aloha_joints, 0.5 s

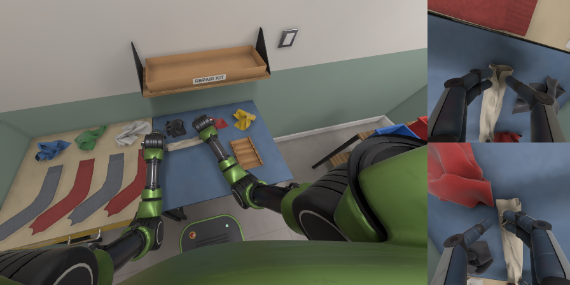R joints -18 16 86 -16 -57 -159, 644 -69 831, 14 0 -99, -99 0 -14, 19, tips 0 -19 145, 12 16 146, -12 18 146. L joints -9 7 97 -15 -56 -159, 609 163 824, 17 0 -99, 98 14 17, 21, tips 0 19 145, 12 -18 146, -12 -18 146. Torso joints 613. Base. Camera 101 -16 1604, 51 -12 -85, -23 -97 0
[-0.161, 0.123, 1.690, -0.258, -0.977, -2.782, 0.16, 0.000, 0.019, 0.145, 0.012, -0.018, 0.146, -0.012, -0.018, 0.146, -0.317, 0.285, 1.504, -0.279, -0.987, -2.773, 0.15, 0.000, -0.019, 0.145, 0.012, 0.016, 0.146, -0.012, 0.018, 0.146, 0.613, 0.000, 0.000, 0.000]

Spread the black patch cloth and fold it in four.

[-0.158, 0.138, 1.669, -0.256, -0.970, -2.784, 0.19, 0.000, 0.022, 0.146, 0.012, -0.021, 0.147, -0.012, -0.020, 0.147, -0.313, 0.300, 1.480, -0.277, -0.977, -2.774, 0.20, 0.000, -0.021, 0.145, 0.012, 0.021, 0.146, -0.012, 0.020, 0.146, 0.613, 0.000, 0.000, 0.000]
